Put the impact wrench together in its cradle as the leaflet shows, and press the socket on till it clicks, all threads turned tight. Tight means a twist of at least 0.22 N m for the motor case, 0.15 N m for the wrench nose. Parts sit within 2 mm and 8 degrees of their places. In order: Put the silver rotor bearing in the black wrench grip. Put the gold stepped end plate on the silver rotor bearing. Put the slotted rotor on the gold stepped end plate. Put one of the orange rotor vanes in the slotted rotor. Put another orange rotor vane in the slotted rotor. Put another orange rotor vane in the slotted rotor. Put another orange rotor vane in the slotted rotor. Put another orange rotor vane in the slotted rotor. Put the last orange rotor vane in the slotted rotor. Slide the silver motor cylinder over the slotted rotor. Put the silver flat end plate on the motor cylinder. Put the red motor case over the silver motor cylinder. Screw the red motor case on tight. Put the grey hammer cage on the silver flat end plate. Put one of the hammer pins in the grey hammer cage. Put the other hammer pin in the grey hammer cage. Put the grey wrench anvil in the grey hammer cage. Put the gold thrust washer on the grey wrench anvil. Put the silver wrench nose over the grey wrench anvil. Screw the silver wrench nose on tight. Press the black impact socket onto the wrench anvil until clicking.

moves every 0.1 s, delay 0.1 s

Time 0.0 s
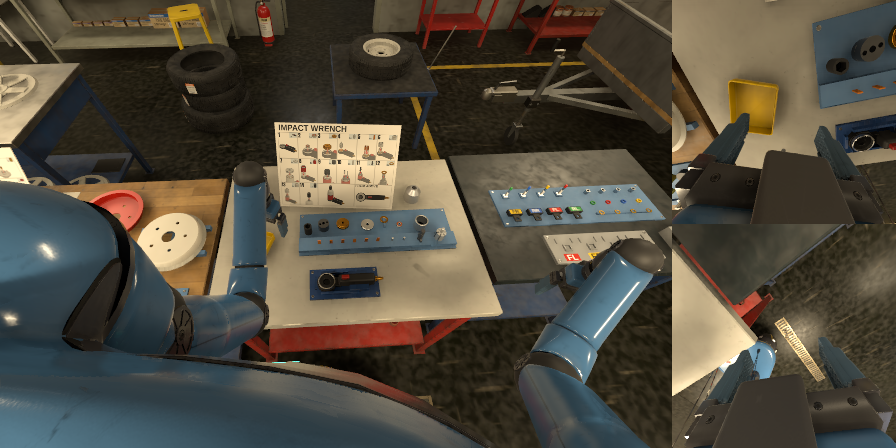C556 R651684316500600500594500466094e594638262 L451684370500600500594500466094e455648293

hold
B501497503
B504488511
B508476522
R503502500 B512465531
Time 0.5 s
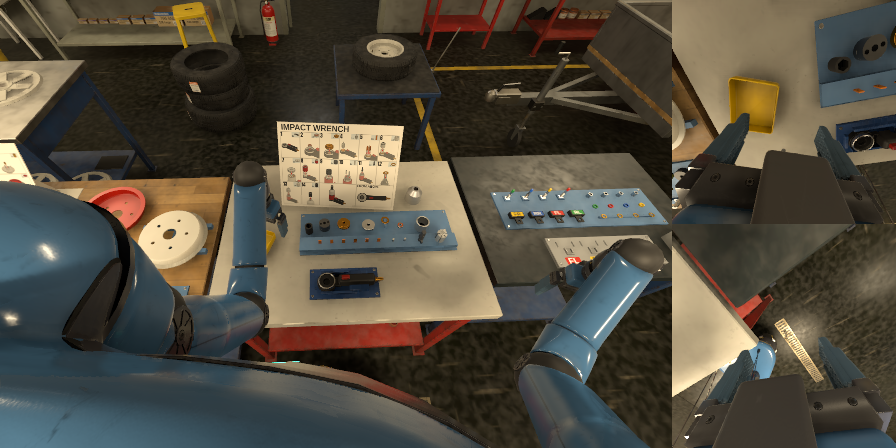C556 R652683316500600500594500466094e595638261 L452684370501600500594499466094e456648294

B516456539
B519449547
B521445552
B522442554
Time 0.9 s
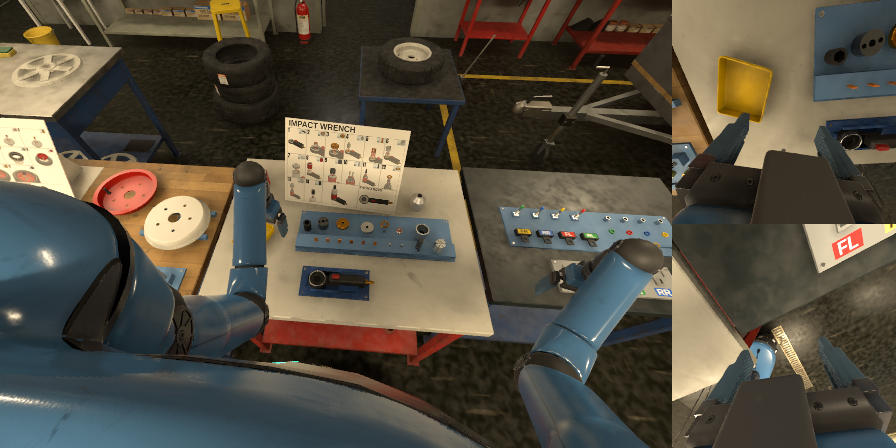C556 R651684316500600500594500466094e591638261 L451684370500600500594500466094e453648295

B522442554
B521444553
B519448548
B517453542
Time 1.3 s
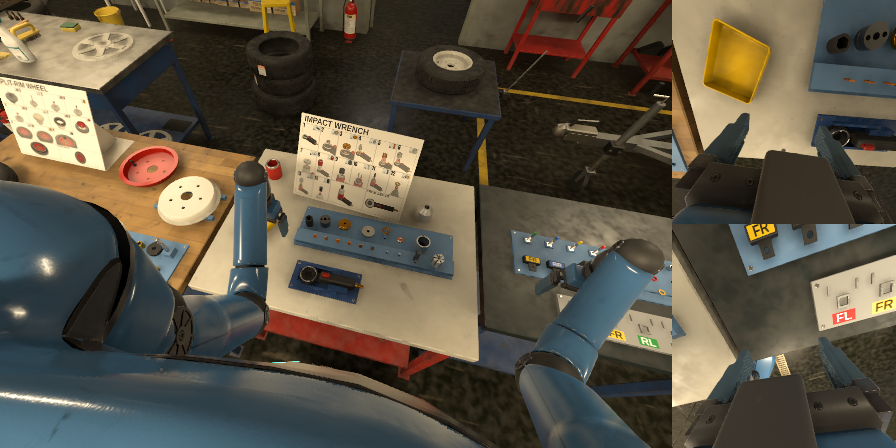C556 R654683316500600500594500466094e596638261 L454684370501600500594499466094e457649295

B513462534
B510472525
B506485514
hold
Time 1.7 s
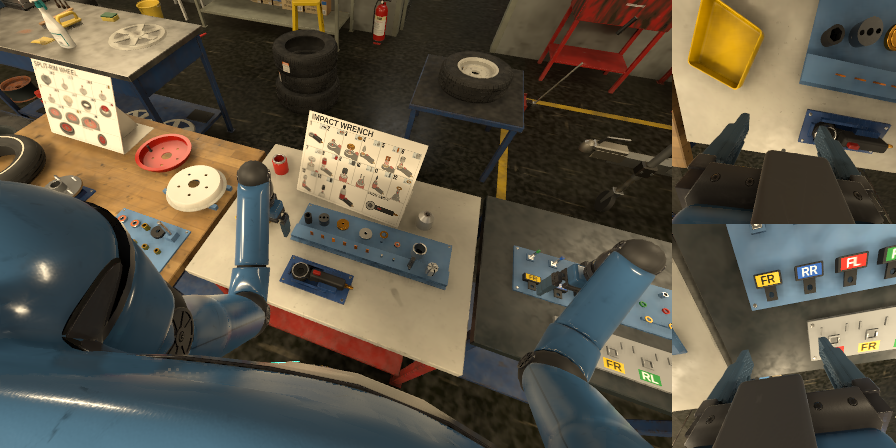C556 R653685316499600500594501466094e595638263 L453683371499600500594501466094e455649295

hold
hold
hold
hold
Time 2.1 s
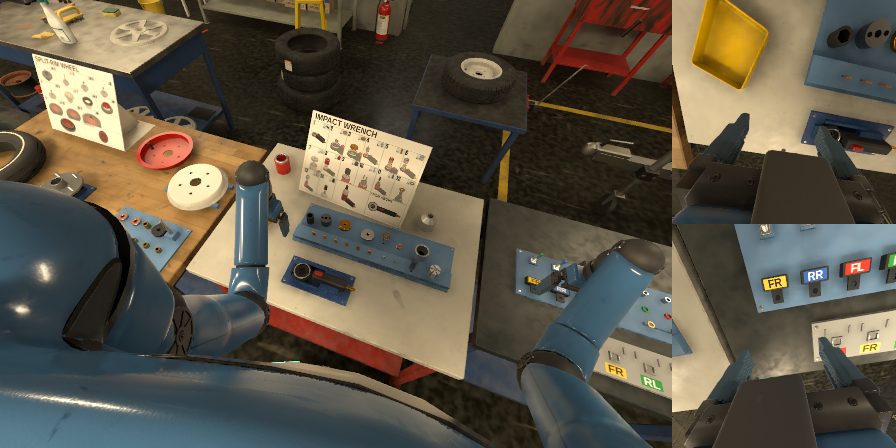C556 R655683316500600500594500466094e600638262 L455684370501600500594499466094e460649293

hold
hold
hold
hold
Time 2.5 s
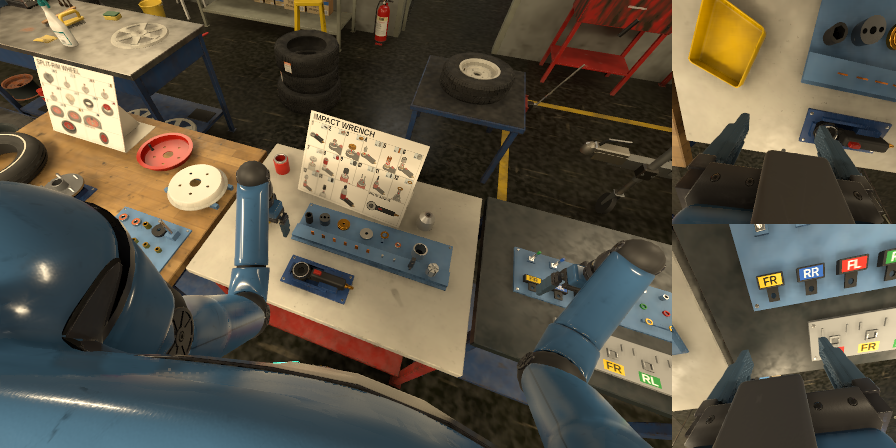C556 R654684316500600500594500466094e597638263 L454684370500600500594500466094e458649295

hold
R490502486 L508502500501500500460
R480505472 L519503500502499499460
R474507463 L530504500504498499460
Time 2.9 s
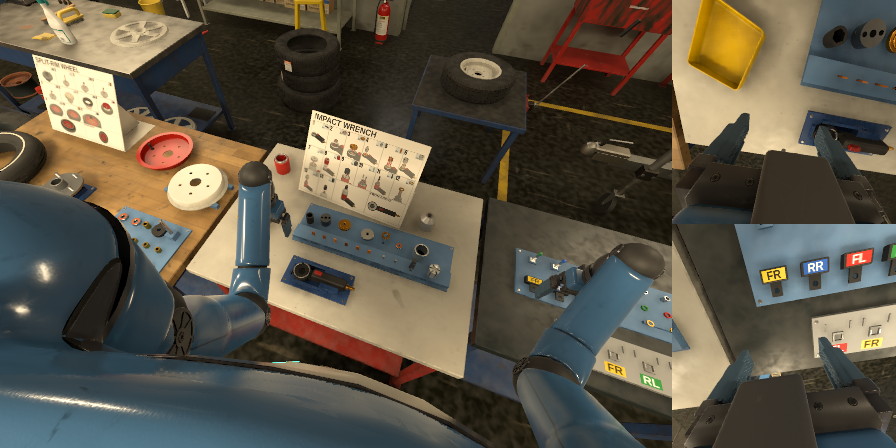C556 R651684312500600500594500466094e597640261 L457685370501600501594500466094e459649293

R470507460 L540505501505498499500
R467507459 L550506502506498498500
R467506459 L556507502507497497460
R467506458 L559508503508497497473
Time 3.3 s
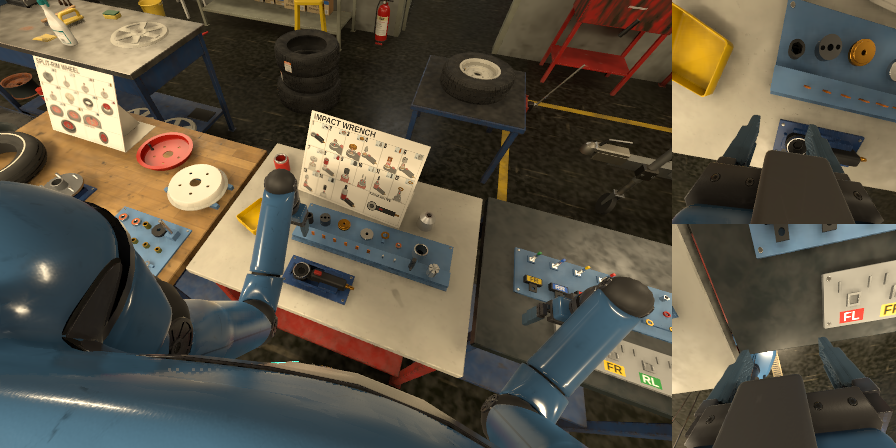C556 R637686295500600500594500466094e582649247 L475687371502600509595501470058e463650290

R468507457 L560508503508497497500
R467507457 L560507502508497497500
R468506459 L560507502508497497500
R472505465 L560508502508497497500
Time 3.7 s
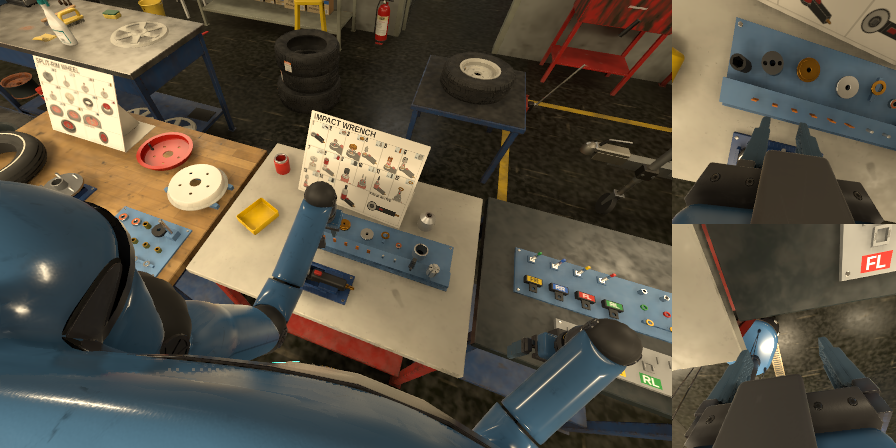C556 R622688276500600500594500466094e565653232 L501689372505598521597500474038e468650288

R478505472 L560509503508497498500
R489504485 L560509504508497498500
R498503496 L560509503508497498500
L560509503508497498500
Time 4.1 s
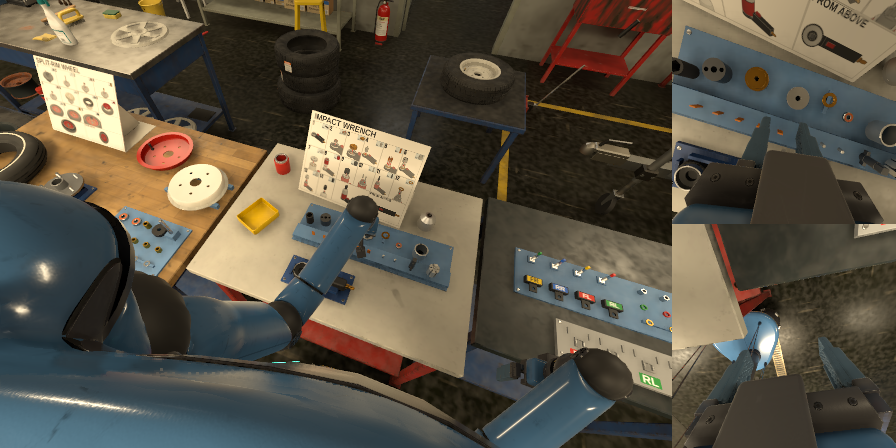C556 R614689266500600500594500466094e552653223 L527693372507594533598500479038e477649289

L559509504508498498500
L553510503507498498500
L544511502506498498500
L532512502505499499500
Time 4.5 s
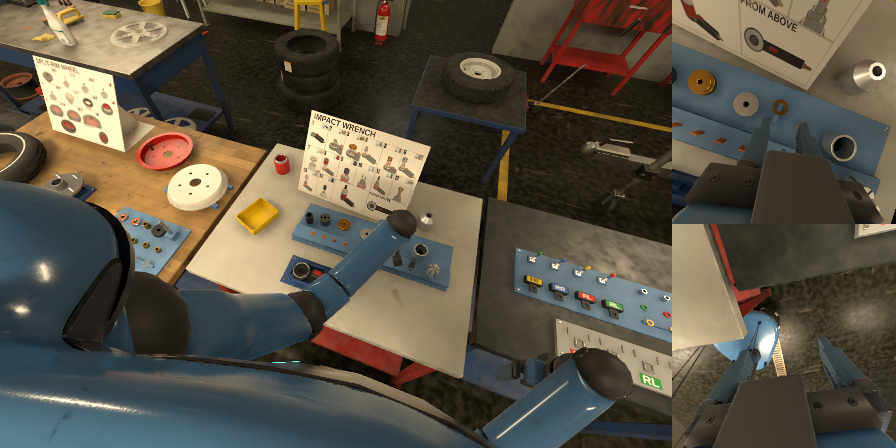C556 R613689266500600500594500466094e552653223 L550697373507590544599500483038e488644293

L521513502503499499500
L511516502
L504517502
L502513502
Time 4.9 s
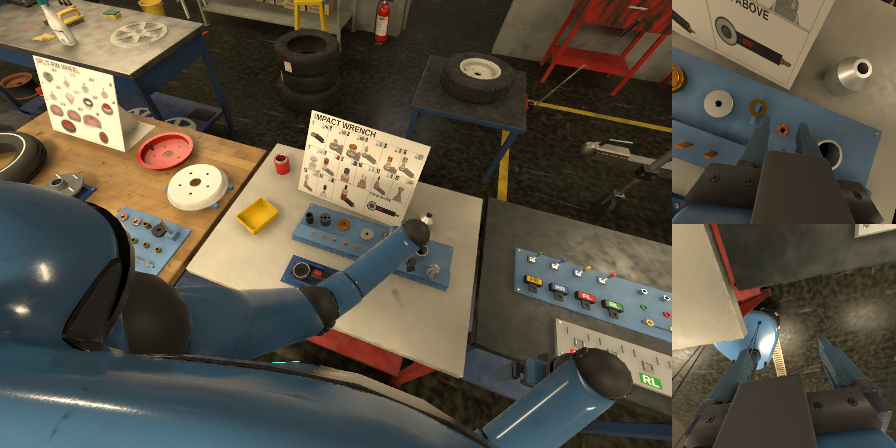C556 R613689266500600500594500466094e552653223 L558703373508588547599500484038e494641295

L501508501
L501506501
hold
L502502502
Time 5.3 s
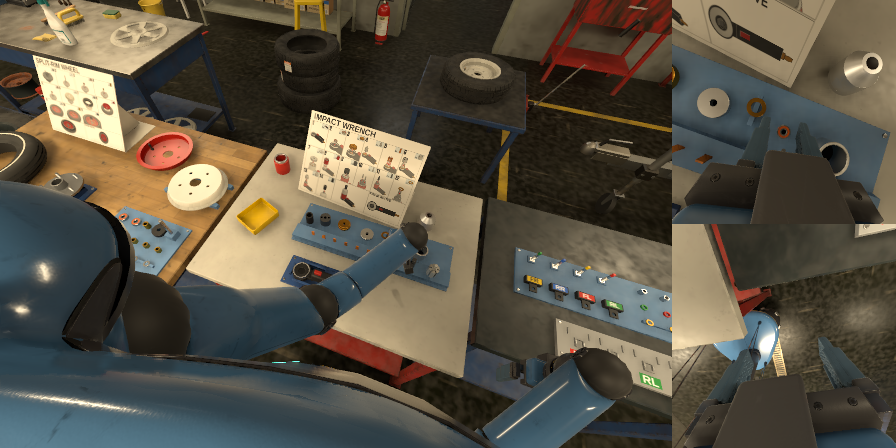C556 R613689266500600500594500466094e552653223 L558706373508588547599500484038e495641295

L502502502
hold
hold
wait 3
R503502500 L503503501
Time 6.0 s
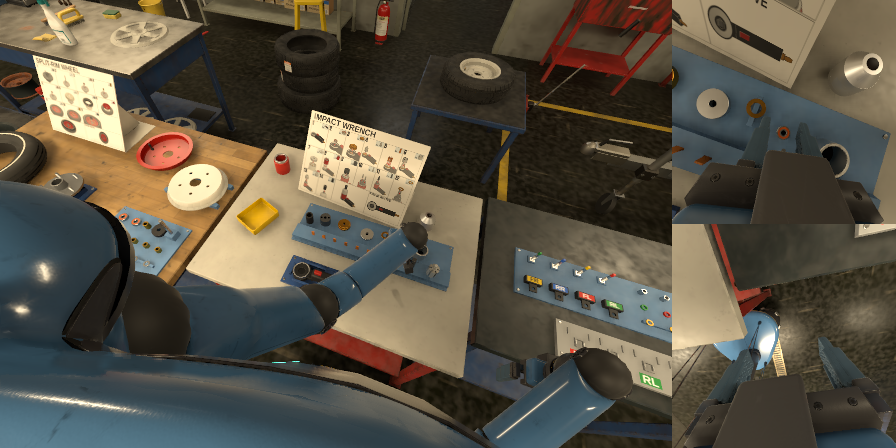C556 R613689266500600500594500466094e552653223 L558706373508588547599499484038e495641295

R504503500 L504503501
hold
hold
R501501501 L502504501
